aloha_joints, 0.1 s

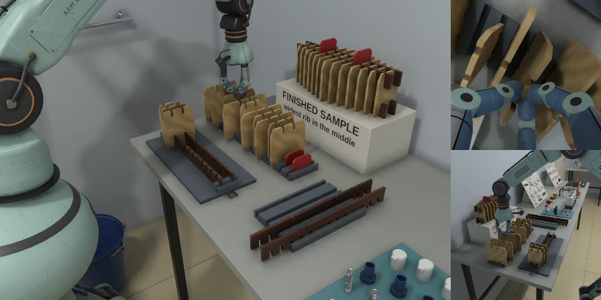R joints -1 40 77 -1 54 -73, 582 14 128, 0 -1 -100, 26 97 -1, 1, tips 0 -12 146, 5 4 145, -6 4 144. Torso joints 267. Base. Camera -194 -730 579, 59 62 -52, 70 -71 -5
[-0.026, 0.706, 1.341, -0.013, 0.951, -1.275, 0.01, 0.000, -0.012, 0.146, 0.005, 0.004, 0.145, -0.006, 0.004, 0.144, 0.267, 0.000, 0.000, 0.000]

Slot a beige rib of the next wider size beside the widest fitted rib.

[-0.031, 0.626, 1.364, -0.013, 1.008, -1.270, 0.10, 0.000, 0.008, 0.133, -0.017, -0.010, 0.127, 0.016, -0.009, 0.128, 0.267, 0.000, 0.000, 0.000]
